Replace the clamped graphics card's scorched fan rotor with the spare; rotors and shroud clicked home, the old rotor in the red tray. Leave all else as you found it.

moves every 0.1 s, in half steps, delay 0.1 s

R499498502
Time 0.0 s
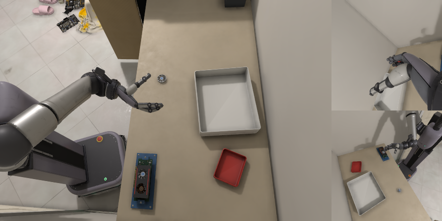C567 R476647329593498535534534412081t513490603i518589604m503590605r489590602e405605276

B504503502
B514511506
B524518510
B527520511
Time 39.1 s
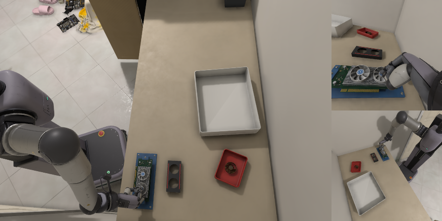C567 R454724261529582550588498452000t518537568i515537603m505536562r492534556e424624280

R497472505i499505502
R497454503i499504501
R499456502i500501500
Ri500499500
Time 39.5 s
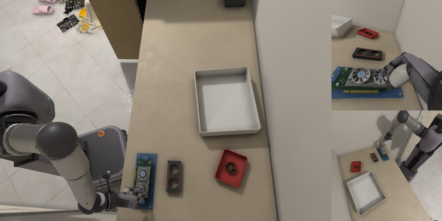C567 R453719261527582550588500452000t518537568i514542605m505536562r492534556e422621284

Ri500497499
Ri500498500
hold
hold
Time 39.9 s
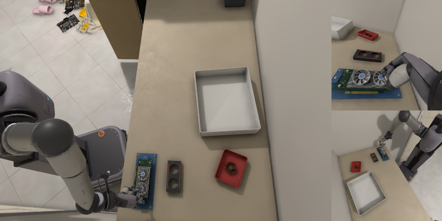C567 R453717261527582550588500452000t518537568i514540605m505536562r492534556e421619285

Rt500501502i500503501m500500501
R499498502t499499513i498516504m500501510
Rt497485531i499532504m499511528
Rt496461533i502541500m499535539
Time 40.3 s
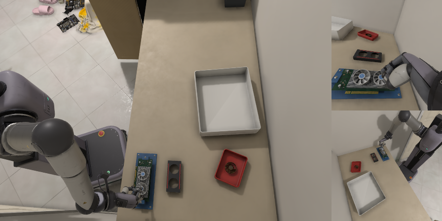C567 R453717261527582550588500452000t517537576i514549607m505536569r492534556e421619285

Rt497457521i506533497m500546531
Rt498469506i505520496m501538514
Rt499485499i504508498m502523502
Rt500494498i502503499
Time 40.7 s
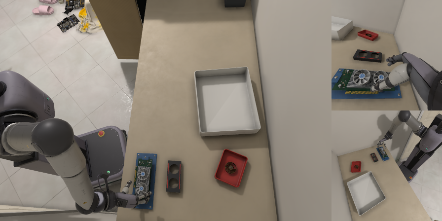C567 R453717261527582550588500452079t513494604i518587605m505582606r492534556e421619285

Rt500497499
R505494503t500504501i500495501m500497500
R520486508498494500500i500495501m500496499
R542480515494484501500i500496500
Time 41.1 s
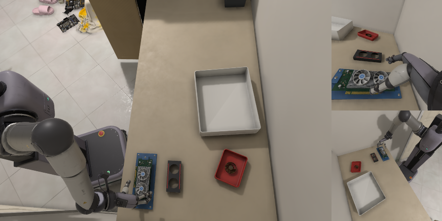C567 R454717262527582550588500452081t513492604i520584606m506587606r492534556e421619285

R569486523490472502500t500503501i500504499m500501500
R591496528487466505500t500508501i500503499m500499500r500500499
R602504533485462506500t500501500m500498500r500500499
R607506535484460504500t500503500i500501499m500496500e527538529
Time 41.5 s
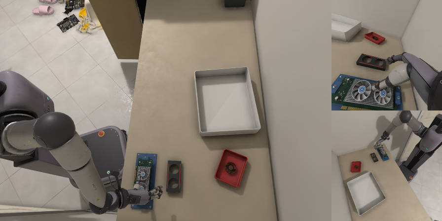C567 R465715265517585549594500467073t513499605i519583606m506585605r492534555e421618289

R605506535484460504500t500496499m500499500r500500501
R594510531486464503500i500500499r500500501
R567522521490474502500
R538528514494486499500
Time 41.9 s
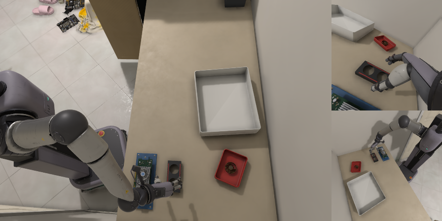C567 R483717271504590544599501490075t513496605i519583605m506583605r492534556e426625293

hold
R503508503
hold
R498498500500500500500
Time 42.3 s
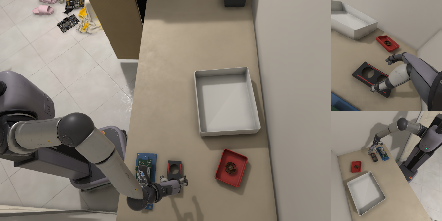C567 R486721272503591542600500494075t513496605i519583605m506583605r492534556e428630293

hold
hold
R497514507
R498532511
R497546515
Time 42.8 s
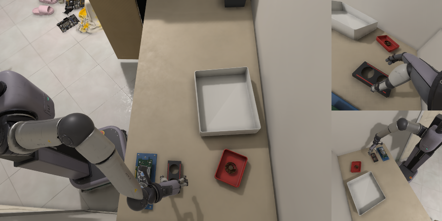C567 R486721272502591542600500494075t513496605i519583605m506583605r492534556e428630293

R499550515
R497548515
R497542513
R498528509
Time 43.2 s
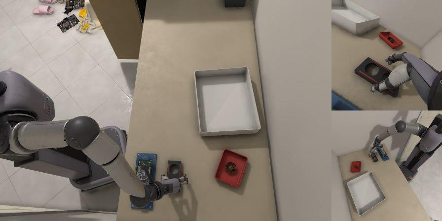C567 R486730274502591542600500494075t513496604i519583605m506583605r492534556e430636292

hold
hold
hold
Rt500504500i500494500m500496500
Rt500512500i500486500m500488500
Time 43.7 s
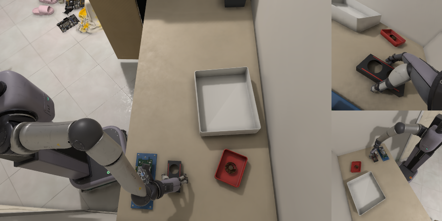C567 R486733275503590542600500494075t513496604i519583605m506583605r492534556e431638292

Rt500512500i500486500m500488500
Rt500511500i500487500m500488500
Rt499500500i500499500m500496500
Rt501514499i500494500m499496499r500500499
